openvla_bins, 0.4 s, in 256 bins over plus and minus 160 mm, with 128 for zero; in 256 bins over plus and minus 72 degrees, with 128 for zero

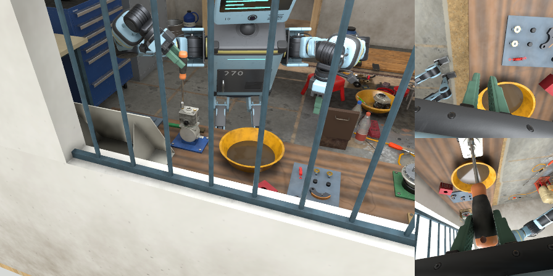R -87 -269 1178, 71 64 28, 21 -58 79, 33. L 395 -104 1193, 1 81 59, -51 51 -69, 16. Base. Camera 846, -1 -80 -60

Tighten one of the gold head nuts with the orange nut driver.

131 127 128 128 128 128 1 128 128 128 128 128 128 36 128 128 128
